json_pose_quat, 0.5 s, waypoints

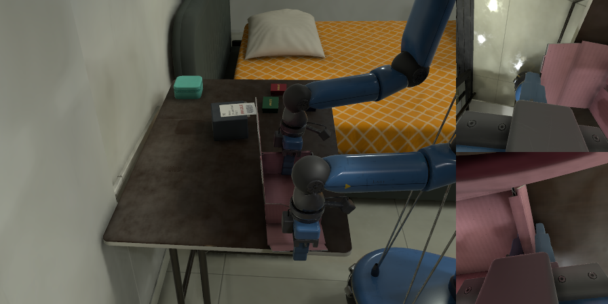R 475 -174 17, 10 -1 -99, -16 -99 0, 14. L 533 175 45, 5 -4 -100, -17 -98 3, 0. Camera 763 883 828, -10 -82 -57, -99 15 -4
{"right": {"position": [0.475, -0.174, 0.017], "rotation": [0.003, 0.995, -0.081, 0.052], "gripper": 0.014}, "left": {"position": [0.533, 0.175, 0.045], "rotation": [0.019, 0.996, -0.085, 0.025], "gripper": 0.000}}

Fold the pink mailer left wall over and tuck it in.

{"right": {"position": [0.475, -0.173, 0.014], "rotation": [0.005, 0.995, -0.082, 0.052], "gripper": 0.012}, "left": {"position": [0.531, 0.157, 0.048], "rotation": [0.164, 0.983, -0.080, 0.010], "gripper": 0.026}}
